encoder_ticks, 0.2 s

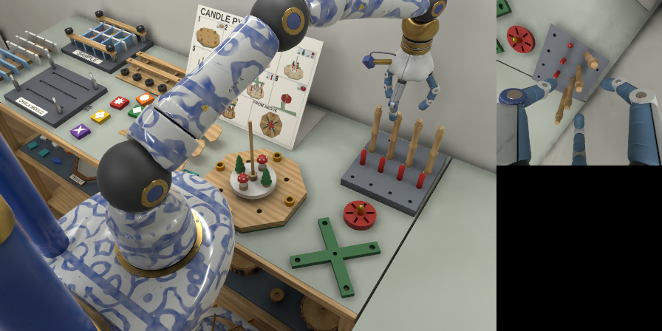R joints 9 62 -26 49 25 74 -30, 653 -205 201, 0 1 -100, 100 0 0, 76, tips 0 -46 147, 40 23 147, -39 23 146. Torso joints 583. Base. Camera -183 -447 879, 52 46 -72, 60 -80 -8
2149,2753,1749,2602,2328,2885,1712,76,0,-46,147,40,23,147,-39,23,146,583,0,0,2048

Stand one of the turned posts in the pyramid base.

2141,2759,1748,2620,2325,2863,1713,57,0,-35,147,30,17,147,-29,17,146,583,0,0,2048
